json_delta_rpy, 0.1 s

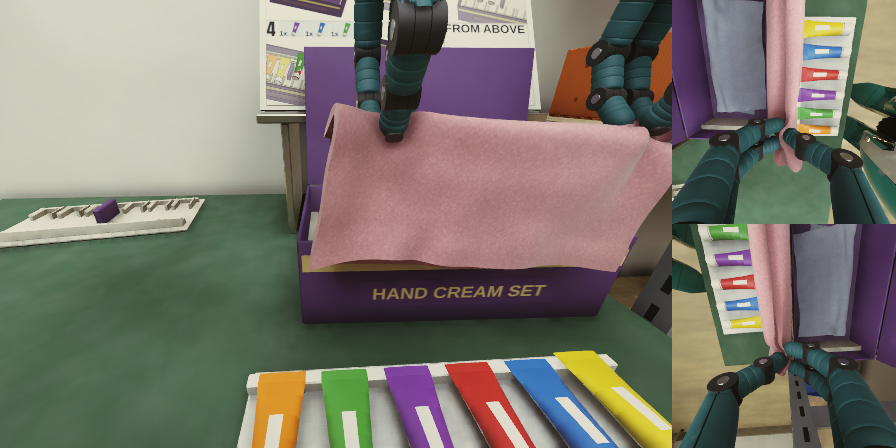R 462 -85 205, 0 4 -100, 91 42 2, 0, tips 0 -6 142, 12 9 145, -12 11 146. L 378 75 204, 1 -3 -100, -92 -40 0, 0, tips 0 7 142, 12 -8 145, -12 -11 145. Base. Head 23 25. Camera 192 36 216, 84 35 -42, 39 -92 0

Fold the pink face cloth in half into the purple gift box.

{"right": {"position": {"x": 5.9, "y": 3.1, "z": -14.2}, "rotation": {"roll": 0.2, "pitch": -0.5, "yaw": 0.0}}, "left": {"position": {"x": 6.0, "y": 2.2, "z": -13.9}, "rotation": {"roll": 0.1, "pitch": -0.8, "yaw": 0.0}}}
